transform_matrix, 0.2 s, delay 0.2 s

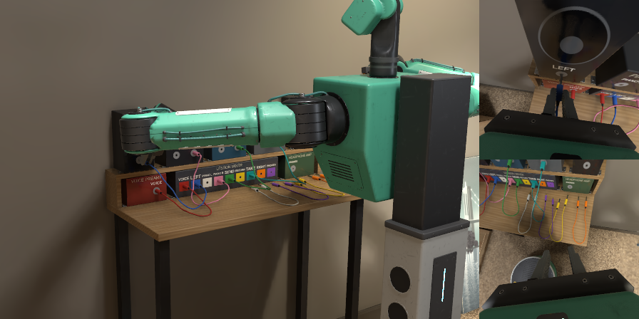R 433 -331 283, 44 16 -88, 34 -94 0, 37. L 738 355 165, 64 0 -76, 0 -100 -1, 12. Base. Camera -1108 1250 632, 80 -55 -22, -56 -83 1
right matrix: 0.833 0.337 0.440 0.433 0.298 -0.942 0.156 -0.331 0.467 0.001 -0.884 0.283; gripper: 0.037
left matrix: 0.765 -0.004 0.644 0.738 -0.006 -1.000 0.002 0.355 0.644 -0.005 -0.765 0.165; gripper: 0.012
base: 0.000 0.000 0.000

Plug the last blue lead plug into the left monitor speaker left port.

right matrix: 0.833 0.337 0.440 0.433 0.298 -0.942 0.157 -0.331 0.467 0.001 -0.884 0.282
left matrix: 0.767 -0.007 0.642 0.752 -0.008 -1.000 -0.001 0.355 0.642 -0.004 -0.767 0.164; gripper: 0.000
